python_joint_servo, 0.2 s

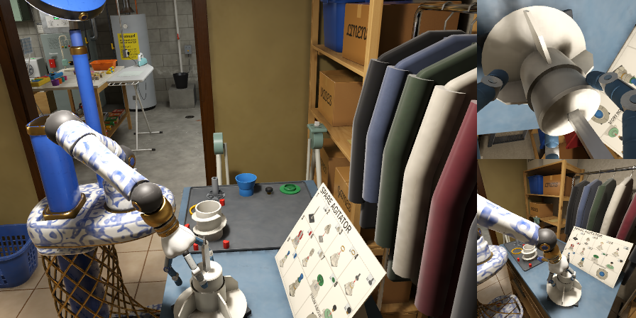R joints -72 -48 -120 98 -29 40 -37, 359 -451 136, 44 -4 -90, 89 -12 44, 94, tips 0 -67 146, 46 19 149, -44 18 149. Torso joints 579. Base. Camera 456 -1265 803, 2 92 -39, 100 -4 -4
arm.servo_j([-1.265, -0.840, -2.095, 1.714, -0.501, 0.703, -0.637])
arm.gripper.move(0.094)
arm.move_thumb(0.000, -0.067, 0.146)
arm.move_index(0.046, 0.019, 0.149)
arm.move_middle(-0.044, 0.018, 0.149)
torso.move(0.579)
base.move(0.000, 0.000, 0.000)

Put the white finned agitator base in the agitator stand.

arm.servo_j([-1.269, -0.846, -2.101, 1.715, -0.505, 0.695, -0.635])
arm.gripper.move(0.078)
arm.move_thumb(0.000, -0.067, 0.147)
arm.move_index(0.021, 0.015, 0.145)
arm.move_middle(-0.019, 0.013, 0.145)
